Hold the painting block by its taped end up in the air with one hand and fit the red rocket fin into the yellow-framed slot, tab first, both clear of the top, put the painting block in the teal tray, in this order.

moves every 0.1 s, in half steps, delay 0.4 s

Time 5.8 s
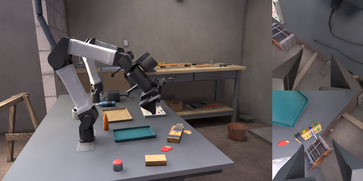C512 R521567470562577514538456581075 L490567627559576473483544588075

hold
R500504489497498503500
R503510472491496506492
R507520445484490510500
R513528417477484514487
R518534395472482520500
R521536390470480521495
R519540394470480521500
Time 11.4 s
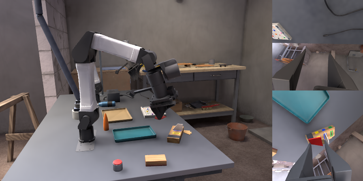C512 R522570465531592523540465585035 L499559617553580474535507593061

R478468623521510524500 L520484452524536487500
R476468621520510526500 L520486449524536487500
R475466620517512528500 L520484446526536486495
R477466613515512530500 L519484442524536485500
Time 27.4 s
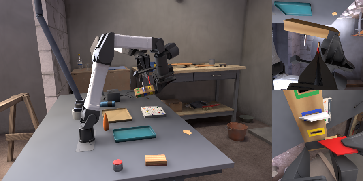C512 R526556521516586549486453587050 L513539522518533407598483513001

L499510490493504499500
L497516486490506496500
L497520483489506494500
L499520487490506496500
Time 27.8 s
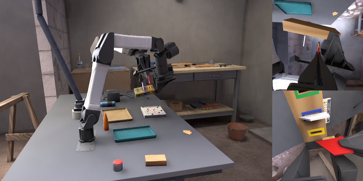C512 R526556521516586549486453587050 L513539522518533407598484513001

L499518493
L497514497496504499500
L499512501
L499510501
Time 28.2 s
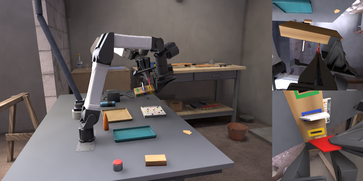C512 R526556521516586549486453587050 L513543520515526405598481511001

hold
hold
L500502500
hold
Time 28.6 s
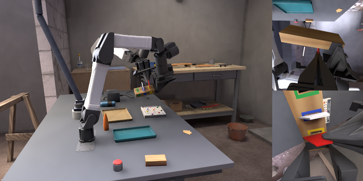C512 R526556521516586549486453587050 L513545519514524404598481509001

hold
L500506503
L501508504500500500500
L506506503
L508504503
L511504506
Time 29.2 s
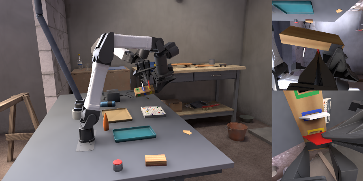C512 R526556521516586549486453587050 L513545520514524404598481510001

L511502506
L506502506
R494498500 L497504506
L489506506
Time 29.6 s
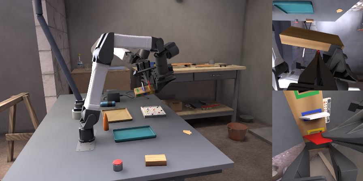C512 R526556521516586549486453587050 L513546520513523404598481508001

L486508506
L496506510
L503502514
L501500516503500503500
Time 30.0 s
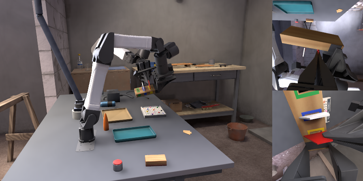C512 R526556521517586549486453587050 L513545520513523404598481509001

L501502518
L503506514508496503500
R500502492496500499500 L506512506514494503500
L506518500518494504500
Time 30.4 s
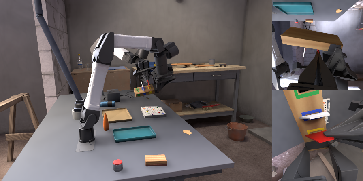C512 R526555522516585550487452587050 L512545522514523404598480509001

L507522496518494504500
L507524496516494504500
L506524497513494504500
L503522500
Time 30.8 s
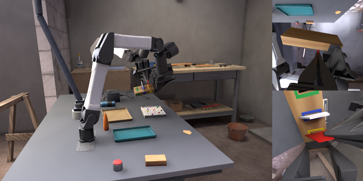C512 R526555522516585550487451586050 L513545522514528405598480509001

hold
hold
L501518507
L501516507
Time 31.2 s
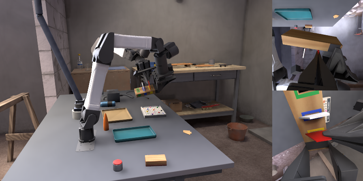C512 R527556521517586548486454587050 L514547521516533407597479509001

L501510504503498503500
L501504501500500500512
L500504500
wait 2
L501502501
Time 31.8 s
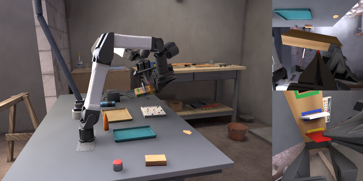C512 R527556521517586548486454588050 L514547520515533407597479509012

L500498506
L498494513
L496484524
R494496500 L491476537500500500508
R492498489497500503500 L480472551
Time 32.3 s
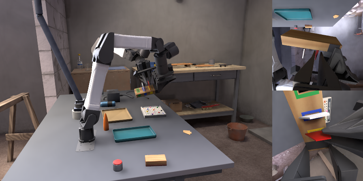C512 R527556521517586548486454588050 L514547521515533407597479509013

R487500473491498503500 L466472565500500500510
R482508445483498503500 L447474575
R474514422476496504500 L434480579500500500507
R467522406473496504500 L432486576
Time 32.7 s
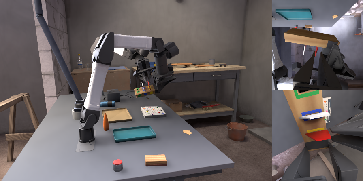C512 R526556521517586548486454588050 L513543526516533407597479509021

R463528399473496504500 L437492565
R460534399476498504500 L454496548
R458538401476498504500 L471498531
R457546402476496504500 L486498514
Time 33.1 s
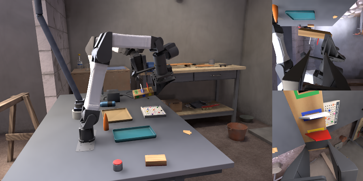C512 R524557512515591539486462592050 L504539538516533407597479509038

R458552404477496503500 L494500506500502500503
R461560412477496503500
R467566423479498504500
R474566442483498503500 L499498499
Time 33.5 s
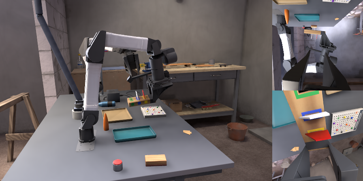C512 R516565490512597522484480597050 L495538548516533407597479509038

R482562459489498503500
R489548477
R494530489
R497516497
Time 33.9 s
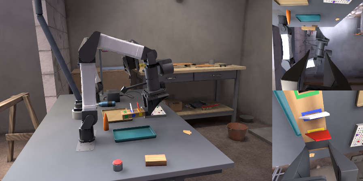C512 R509576475510599508483494598050 L495538548515533407597479509041

hold
R499502499
hold
R499504499
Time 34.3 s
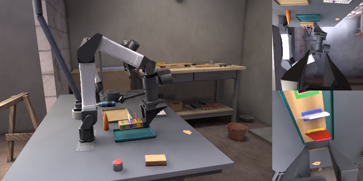C512 R508584471509599504482497598050 L495538548515533407597479508041

R496518499497500503500
R492534500499500504500
R492540500499502504500
R494536500
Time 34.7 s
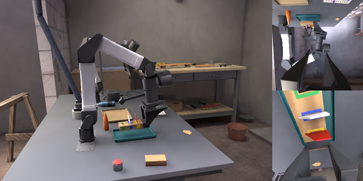C512 R508585471509599504482497598050 L495538548515533407597479509041

R497526500
R500520500
R499512499
hold
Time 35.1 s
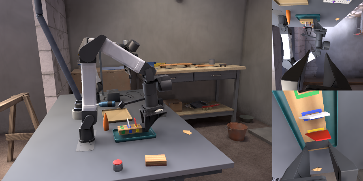C512 R507591471507600504483498598050 L495538548515533407597479508041

hold
hold
R500502500499500501515
hold
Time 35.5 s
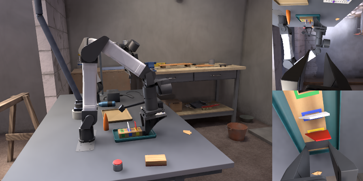C512 R507594471507600504483498598050 L495538548515533407597479509041

hold
hold
R499496499
R499490499
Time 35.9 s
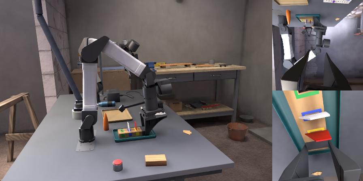C512 R507594471507600503483498598065 L495538548515533407597479508041

R500476500500500500500
R500458500
R500438500500500500503
R501418499
R503408500500500500505
